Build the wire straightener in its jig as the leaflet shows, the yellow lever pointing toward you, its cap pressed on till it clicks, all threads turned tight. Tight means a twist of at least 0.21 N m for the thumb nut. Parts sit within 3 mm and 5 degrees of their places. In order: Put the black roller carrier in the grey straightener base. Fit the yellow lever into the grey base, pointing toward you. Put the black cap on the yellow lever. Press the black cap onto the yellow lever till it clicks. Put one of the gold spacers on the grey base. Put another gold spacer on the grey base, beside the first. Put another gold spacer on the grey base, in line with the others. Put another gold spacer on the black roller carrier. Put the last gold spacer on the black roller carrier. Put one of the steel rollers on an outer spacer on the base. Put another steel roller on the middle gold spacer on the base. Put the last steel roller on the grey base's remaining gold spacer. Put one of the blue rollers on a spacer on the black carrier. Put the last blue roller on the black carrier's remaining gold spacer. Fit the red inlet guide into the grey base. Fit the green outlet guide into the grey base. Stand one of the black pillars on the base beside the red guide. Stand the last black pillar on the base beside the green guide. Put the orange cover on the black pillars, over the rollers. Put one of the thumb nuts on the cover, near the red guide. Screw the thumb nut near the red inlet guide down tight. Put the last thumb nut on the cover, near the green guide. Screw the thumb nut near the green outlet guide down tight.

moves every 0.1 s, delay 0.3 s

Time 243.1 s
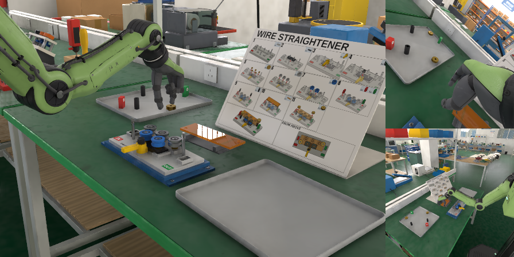C520 R482583535500600500553500585022t515521624i515573625m506544574r490540566e427552458

B509500556
B507500543
B505500529
R500500499 B502500514
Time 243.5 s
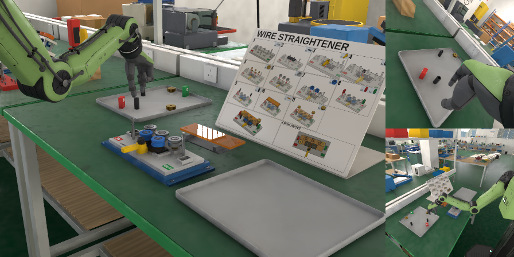C520 R460583563500600500535500594022t515521624i515573625m506544574r490540566e422552476

R501500498
hold
R500499500
hold
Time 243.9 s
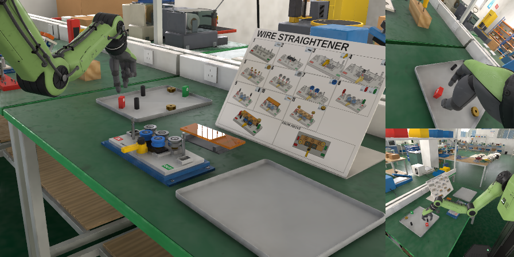C520 R448583574500600500526500597022t515521624i515573625m506544574r490540566e419552483

hold
hold
R498506503500499500500
R496514507
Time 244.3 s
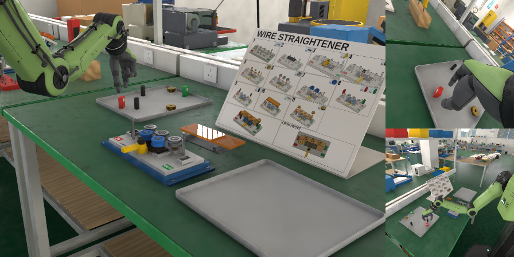C520 R449583573501600500526500597022t515521624i515573625m506544574r490540566e419552483

R495519509500498500500
R495520508
R497517504500499500500
R499513501
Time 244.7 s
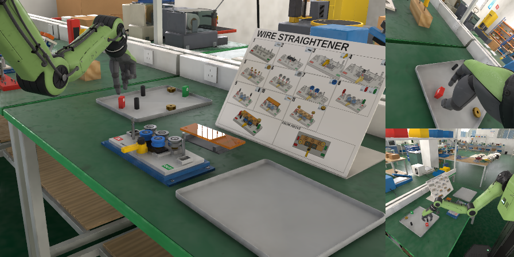C520 R448585574500600500525500597022t515521624i515573625m506544574r490540566e419552484

hold
hold
R500500500
hold
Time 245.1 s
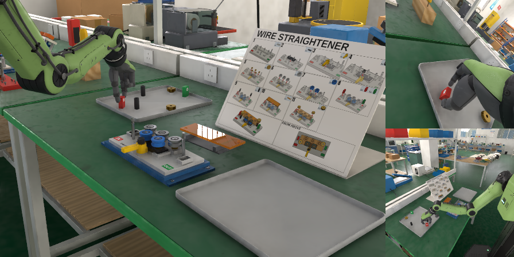C520 R447592577501600500524500597022t515521624i515573625m506544574r490540566e419551484

Rt500504500i500496500
Rt500505500
Rt500505500i500495500
Rt500504500i500495500
Rt500504500i500495500
Rt500504500i500495500
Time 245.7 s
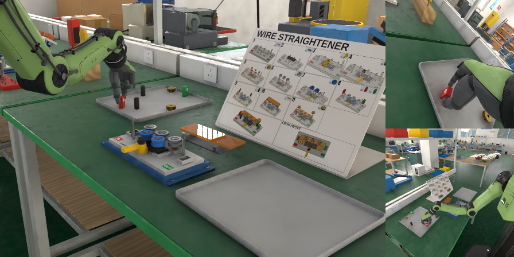C520 R447593577501600500524500597018t515524624i515570625m506544574r490540566e419552484

Rt500504500i500495500
Rt500503499i500496499
Rt500510497i501490497m500500498r500500498
Rt501517494i503484494m500500497r500500497
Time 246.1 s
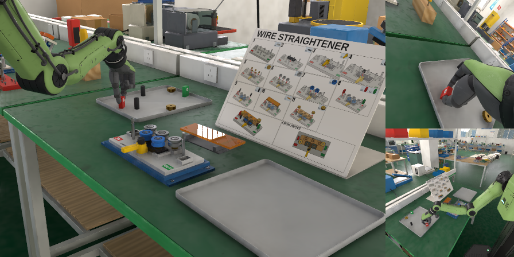C520 R447593577501600500524500597011t515529625i515565626m506544574r490540566e419552484

Rt501518494i503483494m500500497r500500497
Rt502519494i503482494m500500497r500500497
Rm500500497r500500497
Rm500500497r500500497
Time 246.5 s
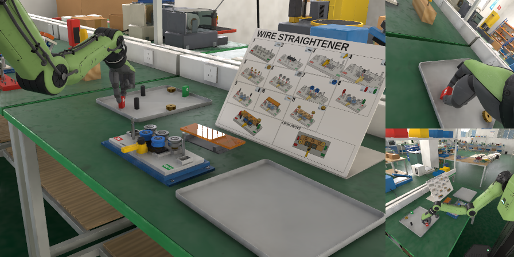C520 R447593577501600500524500597009t515530624i516563625m506544572r490540563e419552484

Rm500500497r500501497
R500498500
R501488497501501501500m500500497r500501498
R503478492501504501500
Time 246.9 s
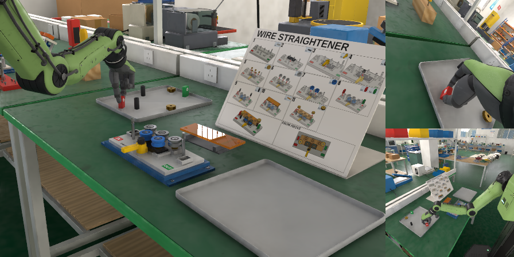C520 R447593577501600500524500597009t515530624i515563625m507544568r490540560e419552484

R509478477501507502500m500500497r500501498
R514483463500509501500
R517489454499511501500
R517491452499512501500
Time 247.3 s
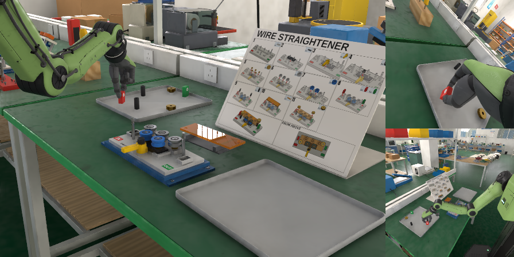C520 R448587574499600501527499596009t515530624i515564625m507544565r490542557e419552483

R516493451499512501500
R515493451499512500500
R515493450499513500500
R515492450499513500500
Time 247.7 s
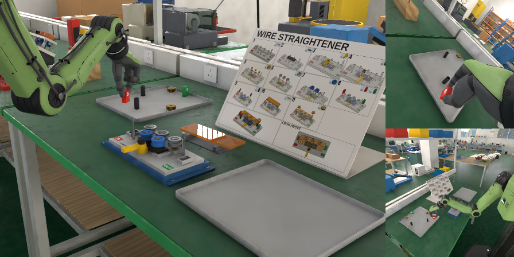C520 R454582555498600501542500591009t515530624i515564625m507544563r490542556e420560471

R514492450499514499500
R513492450499514499500
R512493450499514499500
R512493451499514499500
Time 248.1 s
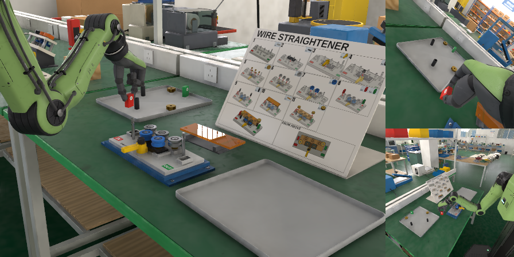C520 R459579535499600501558500582009t515530624i515564625m507544563r490542556e424565455

R512497457499513499500
R511503465498511499500
R508510479499507500500
R504513491500504501500
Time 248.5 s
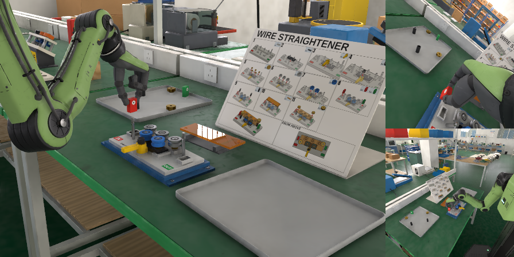C520 R463576514501600501573499568009t515530624i515564625m507544563r490542556e431566437

R501509498
hold
hold
R499505500500499500500
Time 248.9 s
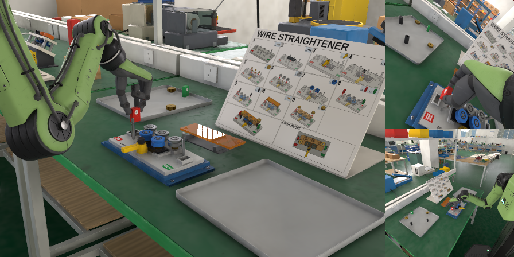C520 R466580506500600500579500561009t515530624i515564625m507544563r490542556e435564426

R498510500500498500500
R497511500500498500500
R497508500501498500500
R498504500
hold
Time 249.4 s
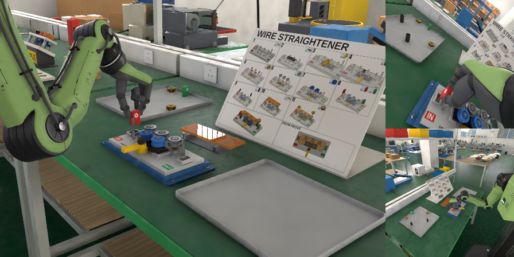C520 R465582507500600500578500562009t515530624i515564625m507544563r490542556e434564424

hold
R499501501500499500500
R499503500
R500504500501499500500
R500504500
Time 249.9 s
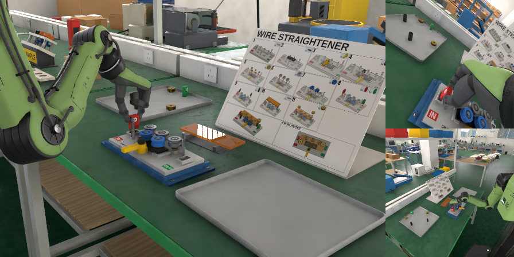C520 R465584507500600501577499564009t515530624i515564625m507544563r490542556e432564423

R500505500
R500505500
R500505500
R500506500
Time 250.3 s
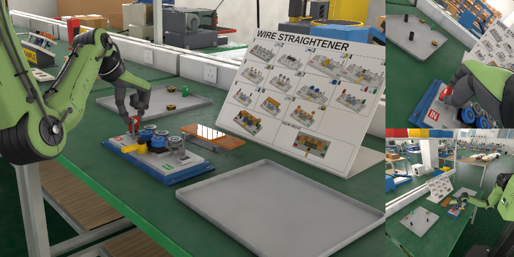C520 R465586507500600502576499565009t515530624i515564625m507544563r490542556e432565422

R500506500
R500499501
hold
hold
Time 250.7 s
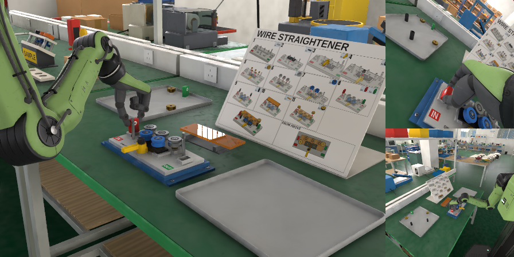C520 R465587507500600502576499565009t516530624i515563625m507544563r490542556e431565421

hold
R500499500
hold
hold
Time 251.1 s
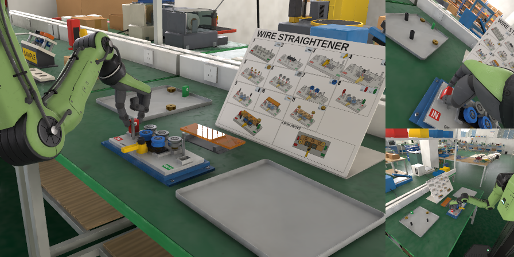C520 R465588507500600502576499565009t516530624i515564625m507544563r490542556e431565422

R500502500
R500504500
R500504500
hold
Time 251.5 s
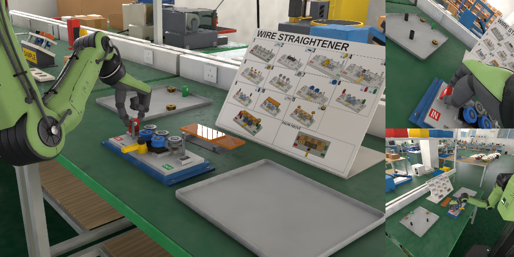C520 R465587507500600502576499565009t516530624i515564625m507544563r490542556e431565422

R500501500
hold
Rt501516495i502484494m500501499r500501500
Rt500507498i501493498
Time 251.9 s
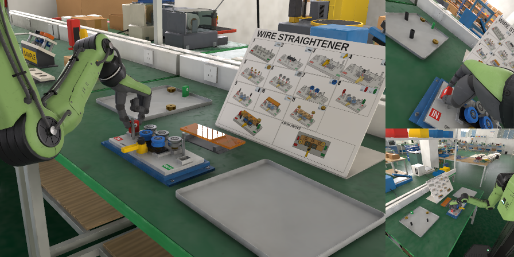C520 R465589507500600502576499565009t516530624i515563625m507544563r490542556e431565421

R500499500t500499500i500501500m500499500r500499500
Rt500498500i500502500m500499501r500499500
Rt500497500i500503500
Rt500497500i500503500
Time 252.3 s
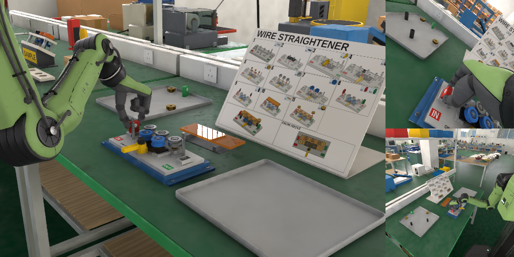C520 R465589507500600502576499565009t516530624i515564625m507545562r490543556e431565421

Rt500497500
Ri500502500m500499504r500499504
R499495501t500495500i500504500m500500506r500499505
R499483502498500499500i500504500m500499507r500499507
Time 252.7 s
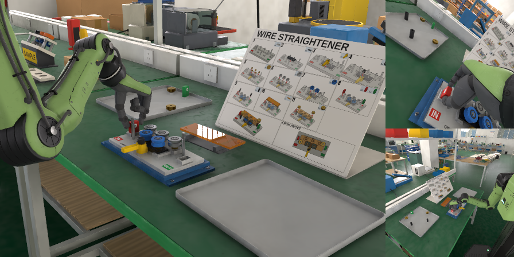C520 R465588507500600502576499565015t516526624i515568625m507544563r490542556e431565421

R498474510498498499500t499497500m499500506r500499506
R496476527499494500500m499500504
R495483542500491501500m500500502r500500502
R495492551500489501500m500501502r500500501
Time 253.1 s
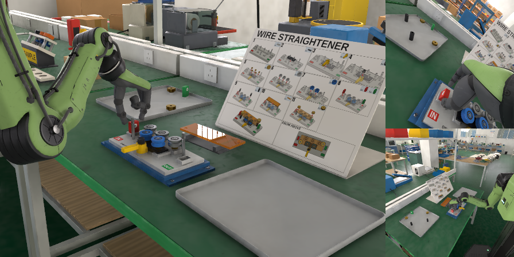C520 R465585507500600501576499565020t516522624i515571625m507543569r490541561e432565423

R495498553500488501500
R495500554501488501500
R495500554501489501500
R495500554501489501500
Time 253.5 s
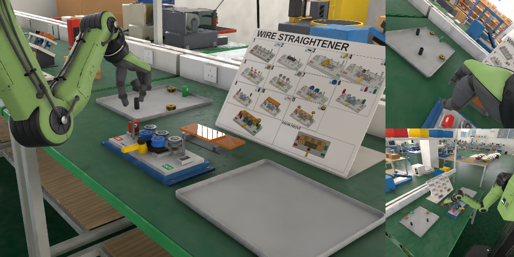C520 R463578522500600500568500573022t515521624i515573625m506543573r490540565e430566442

R494500554501490500500
R494500554501490500500
R493500554501490500500
R493500553501490500500
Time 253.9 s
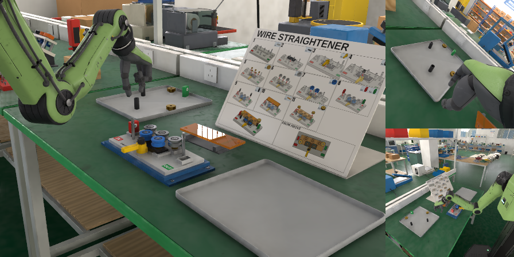C520 R462578545498600500555501583022t515521624i515573625m506544574r490540566e427562462

R492501554501491500500
R491501554501491499500
R490502551501492499500
R491505545502493499500
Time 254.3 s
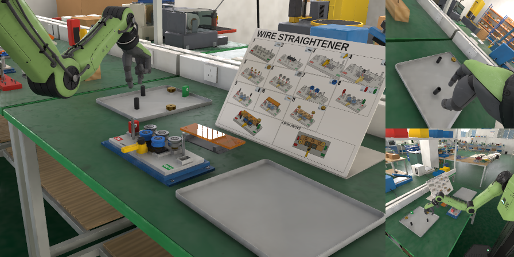C520 R459578570498600500541501591022t515521624i515573625m506544574r490540566e426553480

R493509534502495498500
R496513519500496498500
R499514507
R500509501
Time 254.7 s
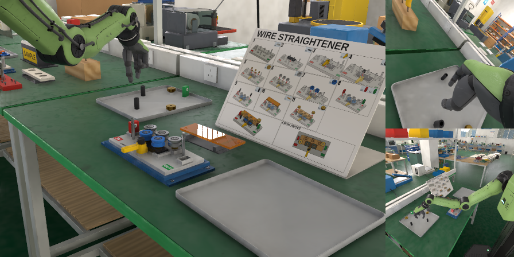C520 R456579590499600500530500595022t515521624i515573625m506544574r490540566e427538496

R500504499500500500500
hold
hold
B503500498
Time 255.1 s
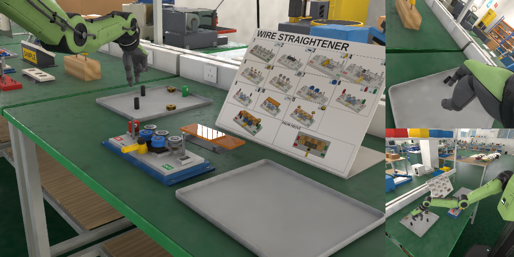C520 R455584594500600500527500596022t515521624i515573625m506544574r490540566e427532501

B512500492
B527500482
B542499472
R503503503 B553498464
B557498462
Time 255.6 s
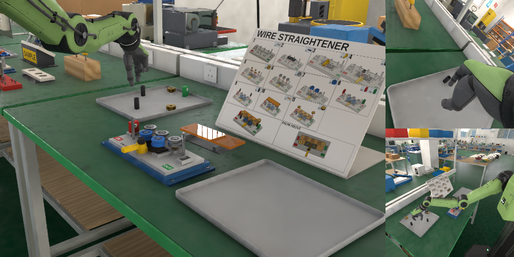C520 R456583594500600500528500596022t515521624i515573625m506544574r490540566e429532502

B555498464
B546499470
B533499478
R498498499 B517500488
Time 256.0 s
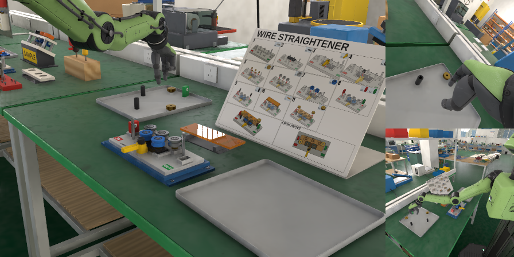C520 R482584602500600499537500593022t515521624i515573625m506544574r490540566e444532513

hold
R497497498
hold
hold
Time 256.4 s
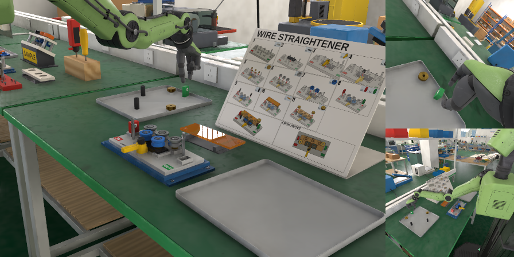C520 R499584607500600499543501590022t515521624i515573625m506544574r490540566e455532520

hold
hold
hold
hold
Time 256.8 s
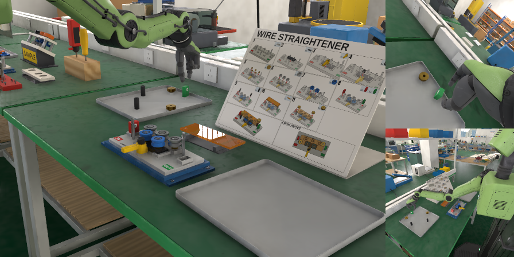C520 R498584607500600500543500590022t515521624i515573625m506544574r490540566e455532520

hold
R499509505
R498517508501501501500
R497520507
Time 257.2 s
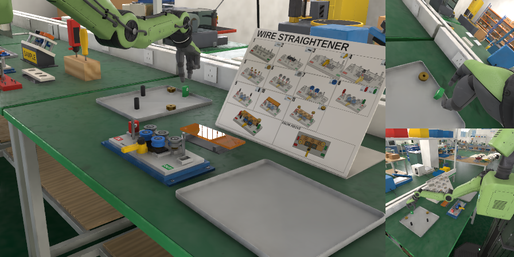C520 R498584607500600500543500590022t515521624i515573625m506544574r490540566e455532520

R498518503
R499513501
R500508500
hold
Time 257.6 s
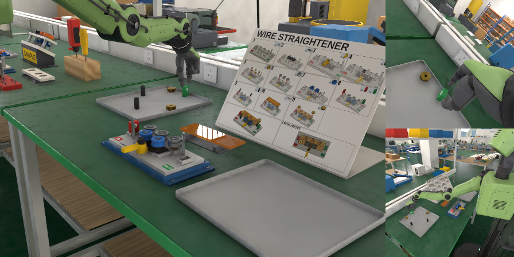C520 R498589609499600500544500590022t515521624i515573625m506544574r490540566e456528522

hold
hold
Rt500504500i500495500
hold
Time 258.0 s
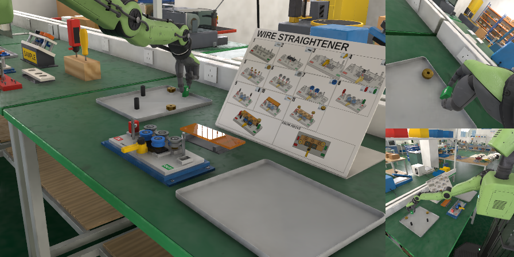C520 R498593609499600500544500590022t515521624i515573625m506544574r490540566e457526524

Rt500504500i500495500
Rt500504500i500495500
Ri500495500
Rt500503500i500495500
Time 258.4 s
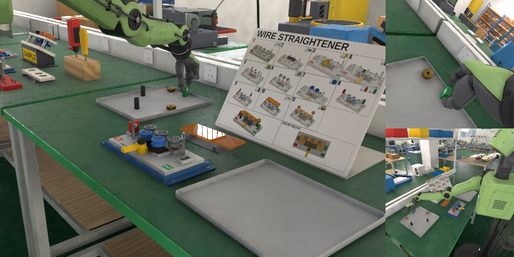C520 R498593609499600500544500590018t515524624i515570625m506544574r490540566e457526524

Rt500504500i500495500
Rt500499500i500499500
Rt501507498i501492497m500500499r500500499
Rt501514496i502486495m500500497r500500497
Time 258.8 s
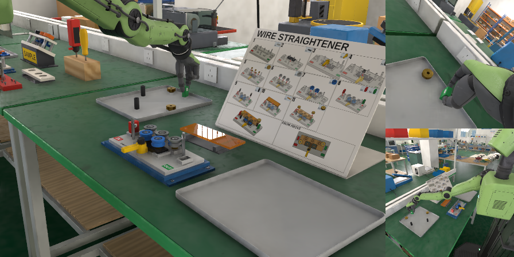C520 R498593609499600500544500590011t515527624i515564626m506544574r490540566e457526524

Rt502519495i503483494
Rt502518495m500500497r500500497
Ri503483494m500500497r500500497
Rm500500497
Rm500500497r500500497
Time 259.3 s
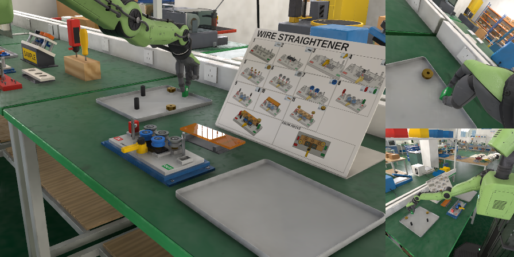C520 R498593609499600500544500590010t515528624i516562625m506544572r490540563e457526524

hold
Rm500500497r500501497
R500498500
R500493500m500500497e501490501
